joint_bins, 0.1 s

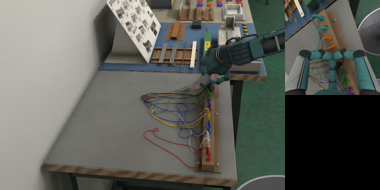R joints -12 -12 87 -68 -64 -84, 367 -90 42, 23 -34 -91, -50 76 -41, 3, tips 0 -9 136, 8 5 136, -9 5 136. Torso joints 833. Base. Camera 389 979 677, 17 -82 -54, -99 -16 -6

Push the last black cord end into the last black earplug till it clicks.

128 128 125 127 129 130 0 128 128 128 128 128 128 128 128 128 128 128 128 128
